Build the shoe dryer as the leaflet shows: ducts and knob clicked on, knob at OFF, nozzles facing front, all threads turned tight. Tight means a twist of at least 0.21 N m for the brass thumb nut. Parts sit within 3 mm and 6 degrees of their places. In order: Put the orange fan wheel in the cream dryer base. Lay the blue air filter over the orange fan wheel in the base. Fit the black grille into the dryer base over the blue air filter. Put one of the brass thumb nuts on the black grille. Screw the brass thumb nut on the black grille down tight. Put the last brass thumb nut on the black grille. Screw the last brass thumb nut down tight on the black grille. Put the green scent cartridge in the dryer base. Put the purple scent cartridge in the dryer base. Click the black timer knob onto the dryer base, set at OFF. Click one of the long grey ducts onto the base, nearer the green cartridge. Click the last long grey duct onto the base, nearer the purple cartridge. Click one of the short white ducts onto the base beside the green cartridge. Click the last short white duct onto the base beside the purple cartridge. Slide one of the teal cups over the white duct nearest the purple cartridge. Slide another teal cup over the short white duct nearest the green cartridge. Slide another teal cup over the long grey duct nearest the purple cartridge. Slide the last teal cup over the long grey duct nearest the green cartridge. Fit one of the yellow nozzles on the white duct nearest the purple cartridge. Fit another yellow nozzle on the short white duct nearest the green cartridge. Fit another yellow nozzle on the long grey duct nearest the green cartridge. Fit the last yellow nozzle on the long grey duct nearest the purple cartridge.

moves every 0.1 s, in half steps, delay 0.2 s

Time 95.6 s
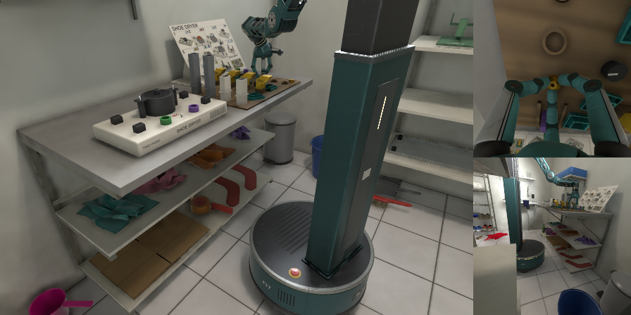C530 R532592611499600501414500449018t500487651i518510652m485509653e543523543

Ri487494494m513495493
R501508498i487494494m513495493
Rt500504498i490495496m510496495
R501506498t500501500i497498499m504499499
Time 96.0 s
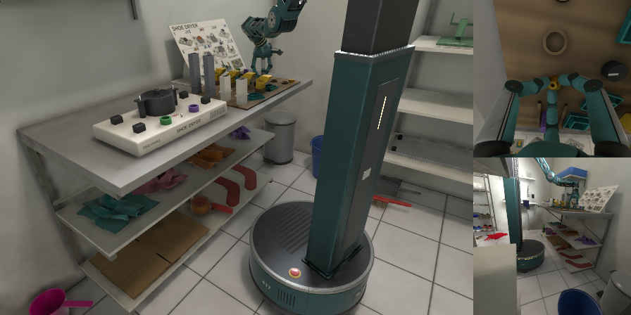C530 R532592611500600500414500449018t500487651i518510652m485509652e543523543

R503504499t500499500i501500500m499500500
R503502499t500499500i501501500
Rt500498500i501501500m499501500
Rt500497501i501501500m498501500
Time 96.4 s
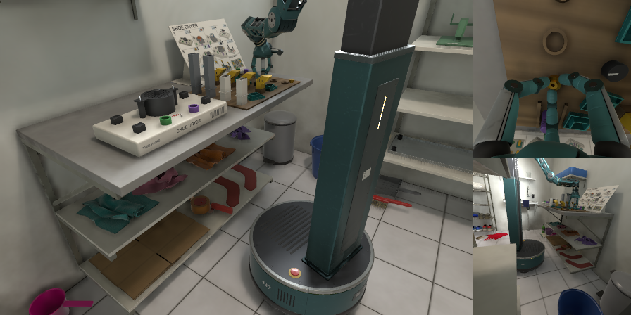C530 R532592611500600500414500449020t500486651i520511652m483510653e543523543

Rt500491501i505503500m495503500
R500500496500496500500t500484502i508505500m492505500
R500500493500492500500t500488501i506504500
R500500488500486500500i502501500
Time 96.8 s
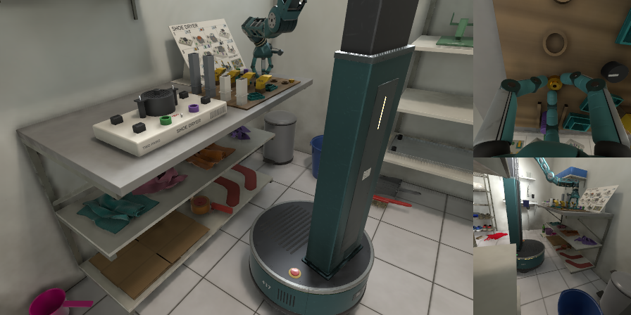C530 R532592611500600500414500449030t500480651i523513652m480512653e544523543

R499500486500484500500i499499500
R499500486500484500500
R500502488500486500500
hold
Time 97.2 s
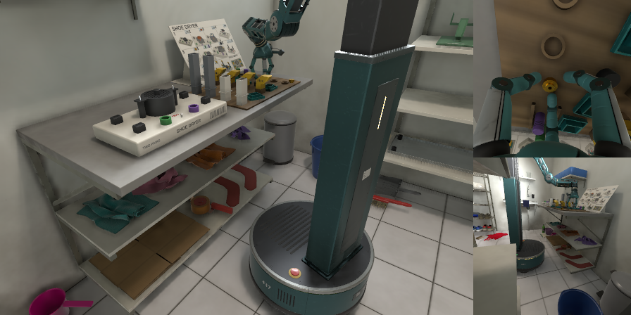C530 R532593609500600500420500440043t500470652i526515652m474515653e545526539

hold
hold
hold
R500502500497498501500
R500504500494498499500
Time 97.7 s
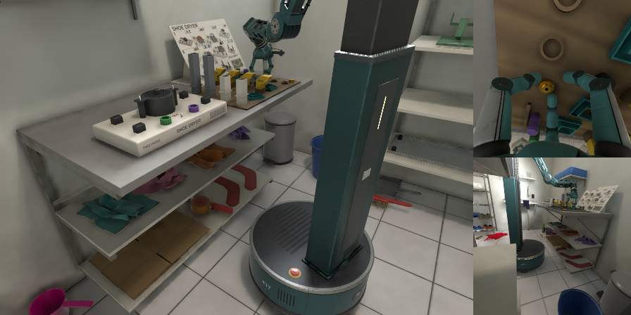C530 R532593607500600500423500437043t500470652i526515652m474515653e546528537

R500504500494498499500
hold
R500502500
hold
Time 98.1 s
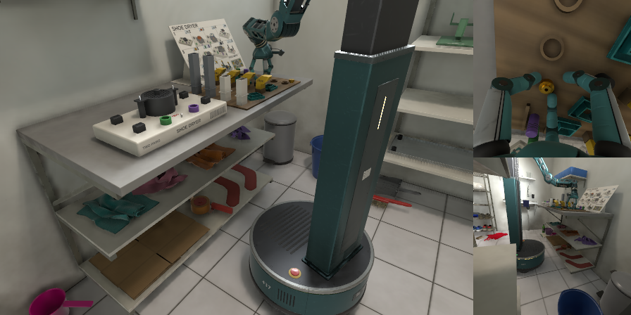C530 R532593607500600496424498435042t500470652i526515652m475515652e545527539

Rt500502500i498499500m502499500
Rt500508500i493496500m507496500
Rt500504500i498499500m502499500
Rt500504499i494496498m507496498
Rt500508497i489494495m511493495
Rt500509496i487492494m513492494
